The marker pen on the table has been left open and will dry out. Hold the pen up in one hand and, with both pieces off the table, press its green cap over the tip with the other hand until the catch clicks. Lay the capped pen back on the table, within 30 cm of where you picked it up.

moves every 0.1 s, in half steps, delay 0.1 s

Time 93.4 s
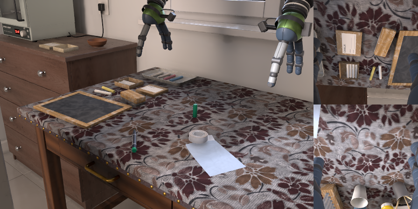C521 R582557447500600500567500575126t500425646i512574647m488574647e521474420 L498557528500600500433500425126t500575645i512426647m488426647e441470499

R496498500 L496498500
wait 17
R496498500t500501500i500499500m500499500 L496498498500500498500t500499500i500501500m500501500
R488504505502504496500t500509500i500491500m500491500 L498500492498500494500t500491500i500509500m500509500
R475514511502510492500t500512500i500488500m500488500 L501504484497500490500t500488500i500512500m500512500
R453530521505518486500t500511500i500489500m500489500 L508512470493502480500t500489500i500511500m500511500
R432542530507526482500t500510499i500490499m500490499 L513516459490502469500t500489500i500511500m500511500
R412548535509534479500t500511500i500489500m500489500 L515520449488502461500t500489500i500511500m500511500
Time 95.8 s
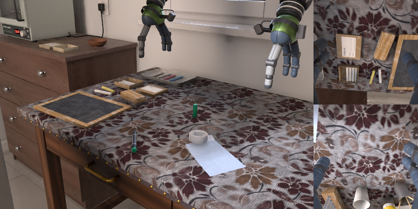C521 R578561449505600501571496570107t500437646i512561647m488561647e514479418 L500559525507600497433503426107t500563646i512438647m488438647e436475496

R400548532511538479500t500511500i500489500m500489500 L518518443487502457500t500489500i500511500m500511500
R392542525513540481500t500512500i500488500m500488500 L518516441487502457500t500489500i500511500m500511500
R387536519513542485500t500511497i500489496m500489496 L518512441487500455500t500489498i500511497m500511497
R383526511513544489500t500511493i500489492m500489492 L518510441489498455500t500489494i500511493m500511493
R380520503512544493500t500512487i500487486m500487486 L518508443489496455500t500488488i500512487m500512487
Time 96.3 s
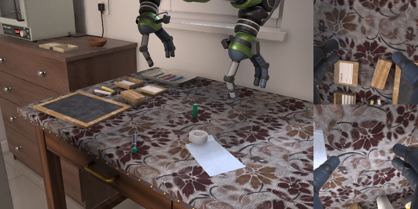C521 R559570456519598505585481549076t500453645i512546646m488546646e496489411 L504562514534593489435514426078t500548646i512453646m488453646e426483489

R376510494512546497500t500512486i500488487m500488487 L516504443491496455500t500488485i500512486m500512486
R373504486512546499500t500510491i500492493m500492493 L514502443491494455500t500489489i500511490m500511490
R371494480510546503500t500505498i500498499m500498499 L510498442491492455500t500492496i500505498m500505498
R369488472508544506500t500501499i500499499m500499499 L509496444491490455500t500496499i500502499m500502499
R370480468507544510500t500502499 L507492446493488455500t500496499i500504499m500504499
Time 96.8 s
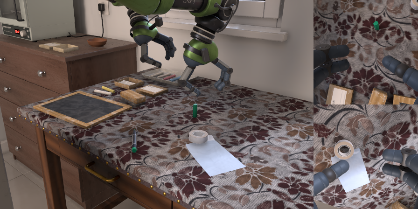C521 R533572455525597505595475516045t500469631i512530632m488530632e475494397 L508563502562577484445528422043t500531630i512471631m488471631e413490481

R372476464507544512500t500509495i500493497m500493497 L505488448493486455500t500493496i500506497m500506497
R374468460505542514500t500500499i500498499m500498499 L503486450495484456500t500488493i500510496m500510496
R378462456503540516500t500499500 L501484452495482458500t500497499i500502499m500502499
R381456453503538520500t500497501 L497482454496480460500t500503502i500499501m500499501
R385452453503536520500 L493480457496478460500t500506504
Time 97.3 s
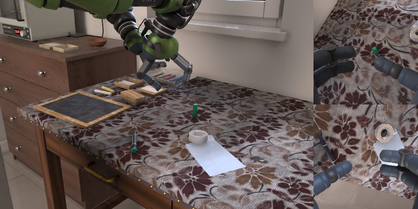C521 R506566448518598502597483484038t500472629i512527630m488527630e459493378 L510560491584552488464539415025t500520626i512478628m488478628e399494472

R391450453501534522500 L490480459496476462500
R401450456499532522500 L488480465498476466500
R420458463499524518500 L490482473498480474500
R444468472499516514500 L491486481499486482500
R469482484500508508500 L495492490
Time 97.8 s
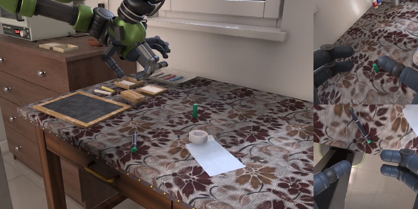C521 R483556439504600500592497461040t500471629i512527630m488527630e449487362 L509555483596529502489543410033t500526630i512476630m488476630e387495465

L496498496500496494500
hold
hold
hold
hold
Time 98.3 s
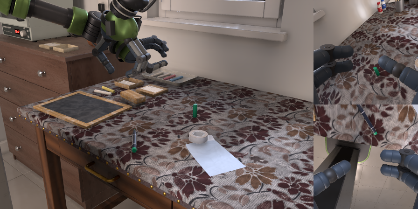C521 R479554437500600500590500457040t500471629i512528630m488528630e447486359 L508555482597524506495543410033t500526630i512476630m488476630e385495464

hold
hold
L498498498
R498498500
hold
hold
R498500498
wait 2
R498502500 L498502500
R498512500e500514500 L498512500e500514500
R498528500e500530500 L498526500e500530500
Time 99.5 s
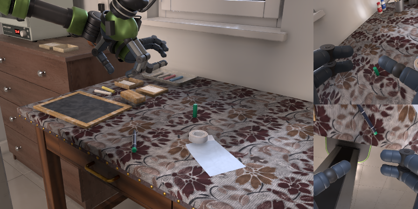C521 R479554437500600500590500457040t500471629i512528630m488528630e447486358 L508554482597524506495543410033t500526630i512476630m488476630e385495464

R498546500e500546500 L500544500e500546500
R500558500e500552500 L500558500e504552502
R500564500e502554502 L500564500e506554502
R500560500e500554500 L498560498e504552502
R498554498e500552500 L498554498e500552500
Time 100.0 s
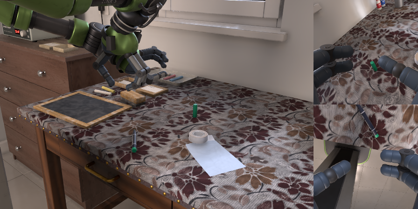C521 R479564437500600500590500457040t500471629i512528630m488528630e447494359 L508564482597524506495543410033t500526630i512476630m488476630e385503464

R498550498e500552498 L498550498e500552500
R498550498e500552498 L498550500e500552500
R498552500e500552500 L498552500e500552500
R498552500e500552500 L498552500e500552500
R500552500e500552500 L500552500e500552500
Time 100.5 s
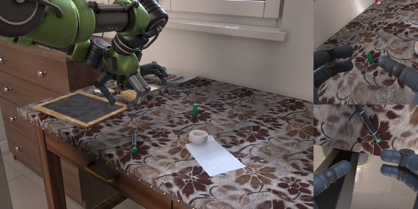C521 R479575437500600500590500457040t500471629i512528630m488528630e447506359 L508576482597524506495543410033t500526630i512476630m488476630e385514464

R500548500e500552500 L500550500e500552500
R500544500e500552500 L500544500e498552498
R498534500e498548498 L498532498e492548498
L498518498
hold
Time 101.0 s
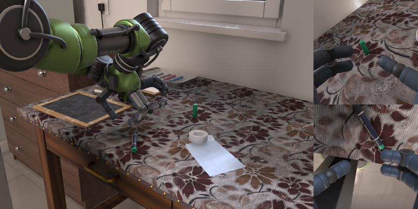C521 R479586437500600500590500457040t500471629i512528630m488528630e447517359 L508586482597524506495543410033t500526630i512476630m488476630e385525464

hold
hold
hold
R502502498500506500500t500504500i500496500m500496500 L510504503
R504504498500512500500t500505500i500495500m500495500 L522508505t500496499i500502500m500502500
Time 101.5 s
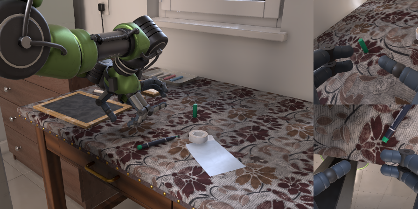C521 R479587437500600500590500457040t500471629i512527630m488527630e447518358 L508587482597524506495543410033t500526630i512476630m488476630e384527464

R508508496500524500500t500505500 L543514511t500498500
R510512499500534500500t500502500i500499500m500499500 L563522516500500502500t500495498i500503499m500503499
R512514497500542500500t500507497i500495498m500495498 L577526521t500500501i500500501m500500501
R514516497500546500500t500503499i500498499m500498499 L583528521i500500501m500500501
R516516497500546500500t500506497i500495498m500495498 L577526517t500501501i500500501m500500501
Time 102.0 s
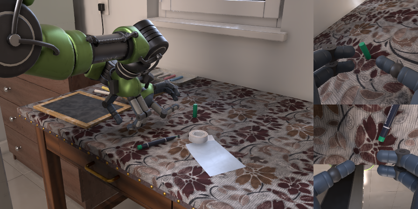C521 R481589436500600500577500436025t500479628i512521629m488521629e444517358 L522591485597524506495543410029t500523629i512477631m488477631e400526470

R516516497500546498500t500498502i500501501m500501501 L567522512
R514516497500548498500t500497502 L552516507
R514514497500548498500 L540512504
R514514495500548500500 L524508501
R514514495500546500500 L514504501
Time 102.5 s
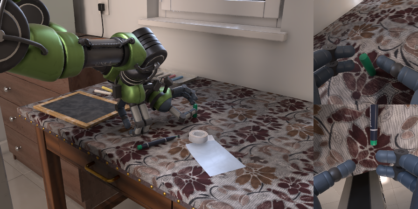C521 R485592436500600499553500415027t500477629i512521630m488521630e441516357 L533595487597524506495543410029t500523630i512478631m488478631e414523475

R514516497500546498500 L504502498500502500500
R514516497500546498500
R514516497502546498500
R514516497502546498500
R510522497500538498500
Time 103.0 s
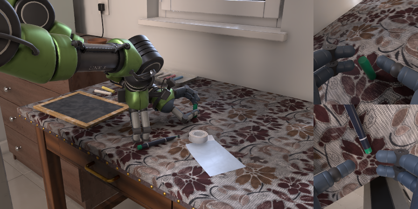C521 R488596435500600500521500402028t500477629i512522630m488522630e439514355 L534596487597524505494543410029t500523630i512478631m488478631e417521476

R508526496500530500500
R504526498500518500500
R502522500
R500514500500504498500
hold
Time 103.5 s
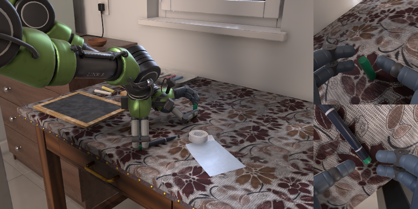C521 R490601435500600500504500400028t500477629i512522630m488522630e440514355 L534596487597524505494543410029t500523630i512478631m488478631e417521476

hold
hold
R496500498t500503500i500497500m500497500 Lt500499500
R494504500t500502499i500499500m500499500 L498500500t500497498i500502499m500502499
R492508500t500503500i500497500m500497500 Lt500499500i500501500m500501500
R492510500t500503499 L500502500t500497499i500503499m500503499
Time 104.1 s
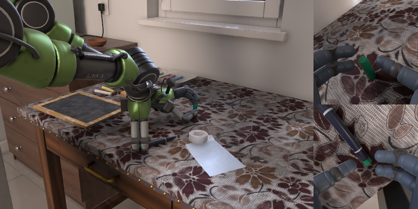C521 R489602435500600500504500400024t500479629i512520630m488520630e440514354 L534596487597524505494543410026t500522629i512478630m488478630e417521476

R492512500500502500500t500501500i500499500m500499500 L500502500t500494497i500505498m500505498
R494512502t500504498i500497499m500497499 L500504500500498500500t500500501i500501500m500501500
R494510502t500500501i500500501m500500501 Lt500502501
R496508500
R498508500i500501501m500501501
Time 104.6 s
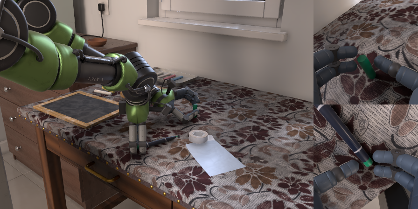C521 R488604435500600500503500400019t500482629i512518630m488518630e442514354 L534597487597524506495543410023t500521629i512481630m488481630e418521476

R498510498
R498500500t500498501
R498498498t500497502
hold
Rt500497502
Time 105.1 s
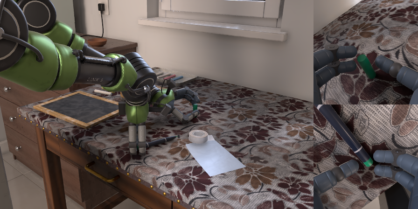C521 R488604435500600500503500400020t500482629i512519631m488519631e442514354 L534597487597524506495543410024t500522629i512480630m488480630e418521476

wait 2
Rt500500501i500498500m500498500 Lt500499500i500501500m500501500
Rt500504500i500495500m500495500 Lt500495500i500505500m500505500
Rt500505500i500495500m500495500
Rt500505500i500495500m500495500 Lt500495500i500505500m500505500
Rt500505500i500495500m500495500 Lt500495500i500505500m500505500
